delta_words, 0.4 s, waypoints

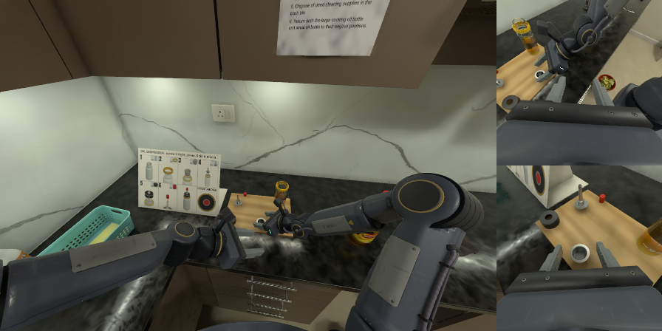R 60 618 442, -56 62 55, 70 0 71, 66. L 18 470 258, 75 58 32, 40 -2 -91, 52. Base. Camera 680, 0 59 81, 100 0 0

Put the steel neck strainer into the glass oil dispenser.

R left 1 down 10 away 1 tipaway 0 L right 0 B500500500
